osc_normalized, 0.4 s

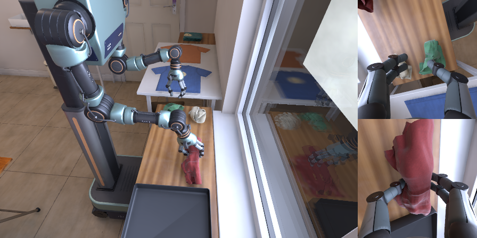R 476 -171 72, 34 5 -94, 94 -6 34, 44, tips 0 -32 146, 12 30 147, -12 30 147. L 359 163 182, 4 -24 -97, -91 40 -13, 40, tips 0 29 145, 12 -28 146, -12 -28 147. Base. Camera 447 -802 846, -5 75 -66, 100 8 1

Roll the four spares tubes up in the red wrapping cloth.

[0.037, -0.005, 0.005, -0.014, -0.043, 0.018, 0.53, 0.000, 0.000, 0.000, 0.000, 0.000, 0.000, 0.000, 0.000, 0.000, 0.000, 0.000, 0.000, 0.000, 0.000, 0.000, 0.36, 0.000, 0.000, 0.000, 0.000, 0.000, 0.000, 0.000, 0.000, 0.000, 0.000, 0.000, 0.000]
